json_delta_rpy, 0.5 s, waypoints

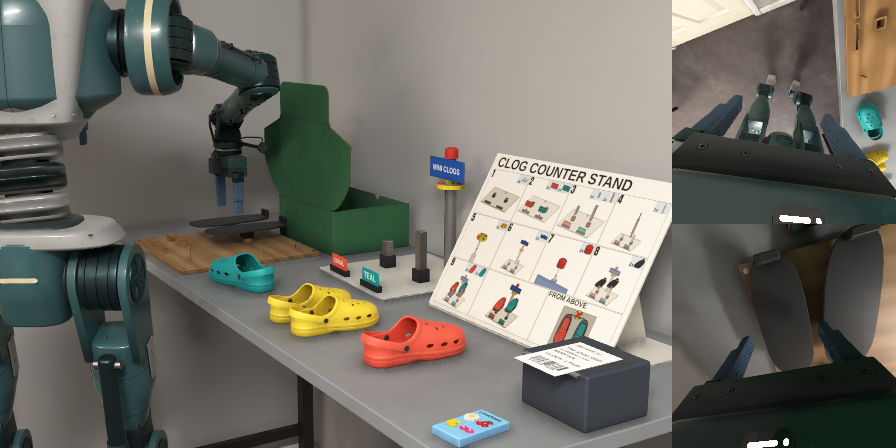R 588 -259 881, 0 1 -100, -86 -51 -1, 90. L 272 51 1077, 0 0 -100, 0 -100 0, 110. Base. Camera -1587 -543 1294, 98 1 -21, 1 -100 -1

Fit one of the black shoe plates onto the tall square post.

{"right": {"position": {"x": -2.5, "y": -0.5, "z": -34.5}, "rotation": {"roll": 0.0, "pitch": -0.5, "yaw": -0.5}}, "left": {"position": {"x": -1.0, "y": -0.4, "z": 0.4}, "rotation": {"roll": 0.0, "pitch": -0.1, "yaw": 0.0}}, "base": {"forward": 0.3, "left": 0.2, "turn_left": 0.0}}
